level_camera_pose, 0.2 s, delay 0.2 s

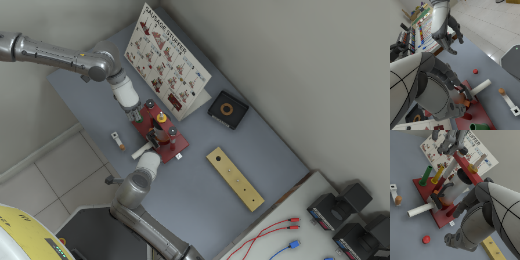R -90 1140 229, 0 100 0, 34 0 94, 22, tips 14 24 134, 16 78 136, 7 47 80, -11 44 71. L -165 1094 422, 0 100 0, -58 0 81, 38, tips 14 -24 134, 25 -78 135, 7 -78 135, -11 -43 71. Base. Camera 1340, 6 95 31, 100 -7 0
R477785307500600500534500594022t500500500i500500500m500500500r500500500 L459774356500600500442500581038t500500500i500500500m500500500r500500500 B500500500

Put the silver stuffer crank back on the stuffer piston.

R477809306500600500529500596021t500501500i500499500 L454782354501600501420500561038t500501499i501499501m500500501
